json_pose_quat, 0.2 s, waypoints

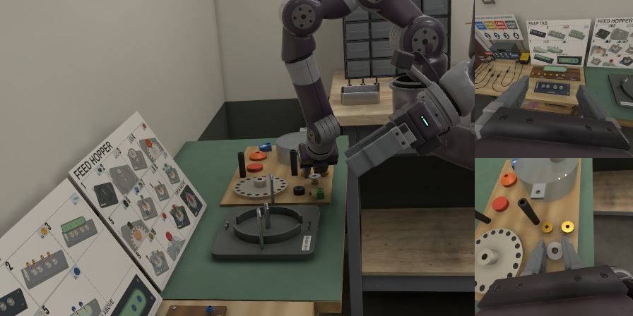R 272 -366 45, -5 -68 -73, -100 9 -1, 32. L 400 349 338, 85 -14 -50, -29 -93 -23, 94. Base. Camera 699 1215 678, -13 -93 -33, -98 18 -10
{"right": {"position": [0.272, -0.366, 0.045], "rotation": [0.267, 0.627, -0.687, 0.252], "gripper": 0.032}, "left": {"position": [0.400, 0.349, 0.338], "rotation": [0.025, -0.846, 0.187, -0.500], "gripper": 0.094}, "base": [0.000, 0.000, 0.000]}

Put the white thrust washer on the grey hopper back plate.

{"right": {"position": [0.279, -0.356, 0.071], "rotation": [0.262, 0.642, -0.673, 0.257], "gripper": 0.022}, "left": {"rotation": [0.025, -0.845, 0.187, -0.500]}}
